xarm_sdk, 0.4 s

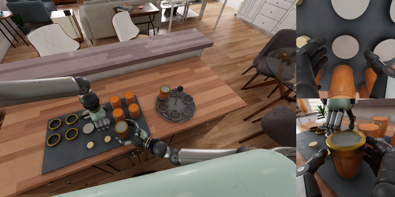R 416 71 78, 63 76 -13, 77 -64 0, 78, tips 0 -48 145, 23 47 146, 0 47 146, -23 47 147. L 508 190 55, 0 0 -100, 99 17 0, 78, tips 0 49 145, 23 -47 147, 0 -48 147, -23 -47 147. Base. Camera 127 -14 739, 58 -12 -80, -19 -98 0
right.set_servo_cartesian([415.7, 71.2, 77.8, 178.0, -82.3, 52.3])
right.set_gripper_position(523)
right.move_thumb(0.0, -48.4, 144.9)
right.move_index(23.0, 47.2, 146.4)
right.move_middle(0.0, 46.9, 146.5)
right.move_ring(-23.0, 46.6, 146.8)
left.set_servo_cartesian([507.5, 189.8, 55.0, 180.0, -0.3, 99.8])
left.set_gripper_position(529)
left.move_thumb(0.0, 48.6, 145.1)
left.move_index(23.0, -47.2, 147.1)
left.move_middle(0.0, -47.5, 146.9)
left.move_ring(-23.0, -47.4, 146.8)
base.move(0.0, 0.0, 0.0)

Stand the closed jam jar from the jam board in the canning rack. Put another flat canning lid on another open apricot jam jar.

right.set_servo_cartesian([415.8, 71.5, 77.7, 178.1, -82.3, 52.2])
right.set_gripper_position(524)
right.move_thumb(0.0, -49.0, 144.9)
right.move_index(23.0, 47.2, 147.2)
right.move_middle(0.0, 46.7, 146.5)
right.move_ring(-23.0, 46.9, 147.2)
left.set_servo_cartesian([507.7, 188.8, 34.5, 180.0, -0.3, 99.8])
left.set_gripper_position(498)
left.move_thumb(0.0, 46.8, 145.1)
left.move_index(23.0, -45.4, 146.8)
left.move_middle(0.0, -44.7, 146.9)
left.move_ring(-23.0, -44.6, 146.8)
base.move(0.1, 0.1, 0.0)
